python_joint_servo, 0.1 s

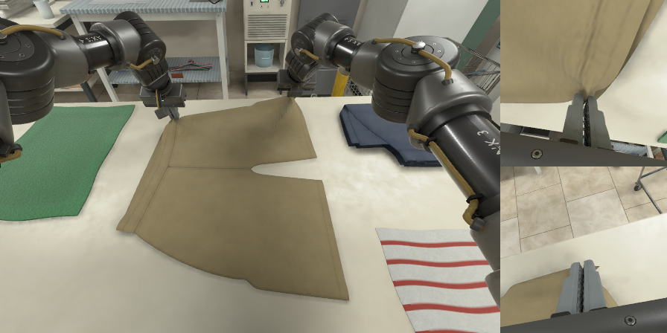R joints 95 8 -108 38 -54 -7 -52, 835 -206 922, 60 -6 -79, -10 -100 0, 4. L joints 103 7 -124 49 -56 17 134, 765 175 907, 36 -4 -93, 10 99 0, 4. Torso joints 657. Base. Head -5 48. Camera 129 -7 1351, 67 -6 -74, -9 -100 0
right.servo_j([1.664, 0.132, -1.877, 0.657, -0.946, -0.117, -0.904])
right.gripper.move(0.004)
left.servo_j([1.789, 0.116, -2.156, 0.850, -0.977, 0.288, 2.338])
left.gripper.move(0.004)
torso.move(0.657)
base.move(0.000, 0.000, 0.000)
head.move(-0.087, 0.837)

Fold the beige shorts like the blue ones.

right.servo_j([1.719, 0.178, -1.845, 0.780, -1.002, -0.161, -0.854])
right.gripper.move(0.005)
left.servo_j([1.831, 0.161, -2.117, 0.942, -1.000, 0.251, 2.363])
left.gripper.move(0.006)
head.move(-0.088, 0.836)
